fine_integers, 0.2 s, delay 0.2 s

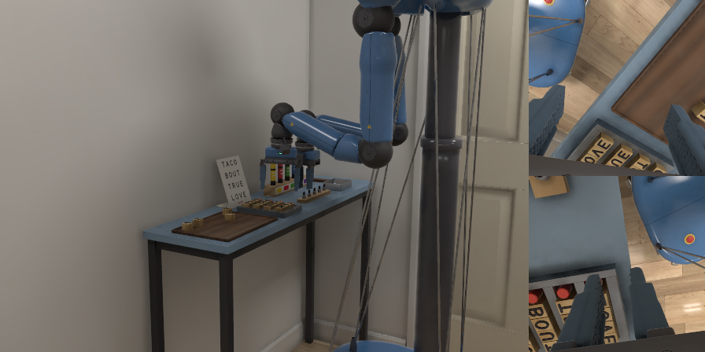R 327 -112 89, 0 0 -100, -96 28 0, 26. L 365 118 131, 5 -2 -100, 98 17 4, 94. Base. Camera -67 2035 531, 24 -95 -18, -97 -24 0
32706,-11231,8900,-18855,25099,63,2640,36456,11813,13074,19944,23682,282,9400,0,0,0

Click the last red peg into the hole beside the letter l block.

30917,-11858,11178,-18888,25139,-4,9400,36427,11812,13061,19943,23683,292,9400,-64,-10,0
